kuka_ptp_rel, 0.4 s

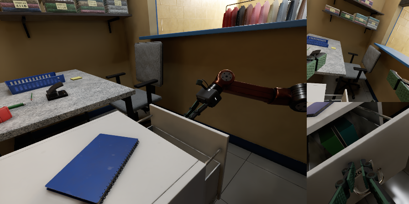R joints 41 21 -21 87 -111 63 -42, 646 73 285, 22 80 -56, 94 -33 -10, 16. L joints 33 76 54 143 -99 81 44, 470 271 804, 95 -29 -7, -29 -95 7, 138. Torso joints 192. Camera 272 553 648, 72 -57 -40, -65 -76 -9

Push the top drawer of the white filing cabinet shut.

R: PTP_REL {A1 5.45, A2 -8.30, A3 -3.60, A4 -6.96, A5 -5.64, A6 -2.61, A7 1.88}
R: GRIP(16.3)
L: PTP_REL {A1 0.08, A2 0.12, A3 0.03, A4 -0.05, A5 0.06, A6 0.02, A7 0.06}
